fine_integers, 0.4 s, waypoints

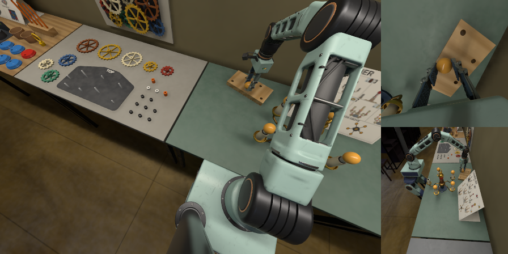R 633 92 70, -1 0 -100, 88 48 -1, 42. Base. Camera -24 161 683, 40 18 -90, 42 -91 0
63333,9208,7027,-15960,-26951,8,4238,0,0,0

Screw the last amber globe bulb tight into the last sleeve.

62868,8445,11167,-15807,-27054,-7,3669,-7,-12,0
